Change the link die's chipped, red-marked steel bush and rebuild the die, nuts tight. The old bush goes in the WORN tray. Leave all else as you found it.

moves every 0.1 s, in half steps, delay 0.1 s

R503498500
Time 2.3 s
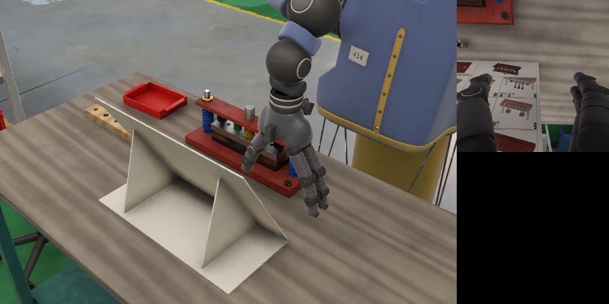C535 R525657448500600499571499430152t500408677i515590678m485590678e492550553

R503492500
R503480500e500488497
R503466500e500472497
R503452500e500462497
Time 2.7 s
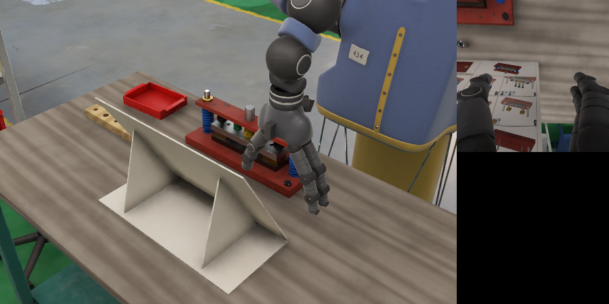C535 R524653448501600499571499430152t500408677i515590678m485590678e492546553

R504450501e501460496
R503452500e501460496
R503454500e501462496
R503458500e498464496
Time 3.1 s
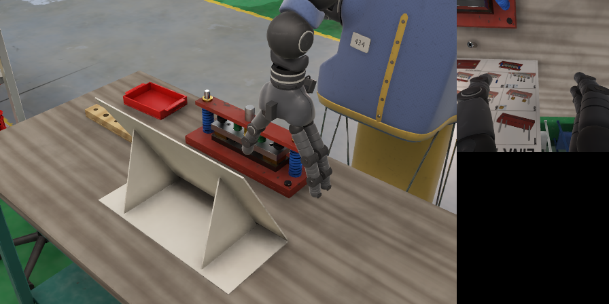C535 R525643448500600499571499430152t500408677i515590678m485590678e492537554

R503456500e498462496
R503458500e498462496
R503460500e498464496
R504468501e497468494
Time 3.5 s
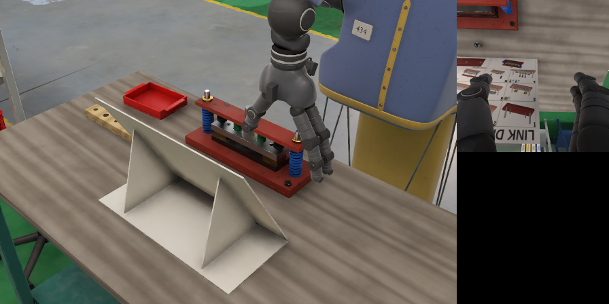C535 R524635448501600499571499430152t500408677i515590678m485590678e492530554

R503480500e497480494
Re497496494
hold
hold
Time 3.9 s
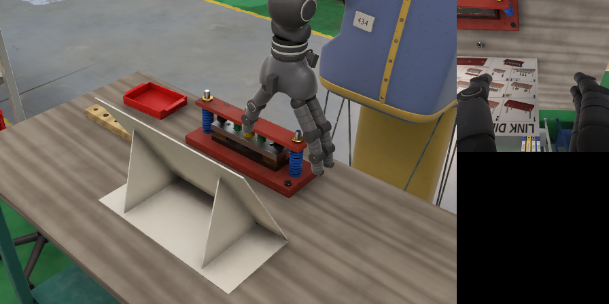C535 R524632448501600500571499430152t500408677i515590678m485590678e492525553

R504496501
Rt500501500i500499500m500499500
R503490503500498500500t500510500i500490500m500490500
R502480507500492500500t500512500i500488500m500488500e513480510
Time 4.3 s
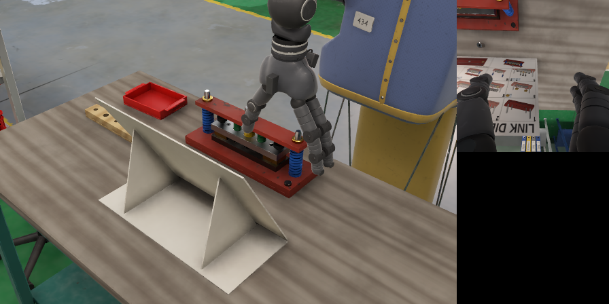C535 R525632449501600499571499430152t500409677i515589678m485589678e492525553

R499476518500484500500t500511499i500489499m500489499e513470521
R500476533500474500500t500508499i500490499m500490499e501474528
R496480543500468500500t500507500i500489500m500489500
R492488553500464500500t500506500i500488500m500488500
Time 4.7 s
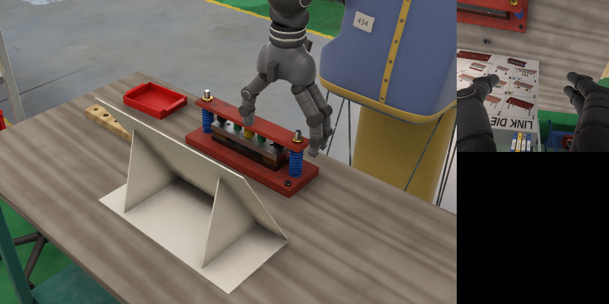C535 R524627454500600499581499441128t500423676i515574678m485574678e493519558

R489492558500462500500t500506500i500488500m500488500
R491494563501462501500t500507500i500488500m500488500
R492498564501462501500t500508500i500488500m500488500
R492500567501462499500t500508500i500488500m500488500e479484554
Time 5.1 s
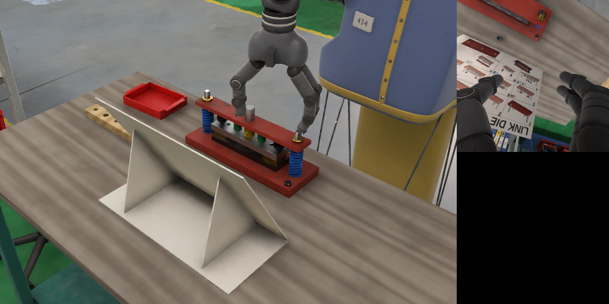C535 R521626467500600499594500466105t500431677i515559678m485559678e489515569

R491504568501462499500t500509500i500488500m500488500
R489504570500462500500t500509500i500488500m500488500
R489508570501462501500t500510500i500488500m500488500
R488510571503462500500t500510500i500495500m500495500
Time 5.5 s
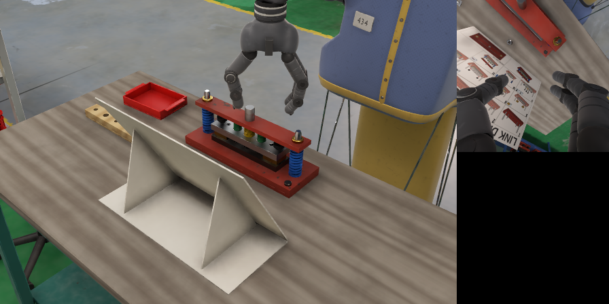C535 R518628484500600499600500499077t500443677i515543678m485543678e482511586

R489510570501462499500t500510500i500495500m500495500e479496557
R491512571500462500500t500512500i500497500m500497500e481496559
R491514571501462501500t500507500i500499500m500499500e480500556
R489516570503462500500t500509499i500491499m500491499e479504554
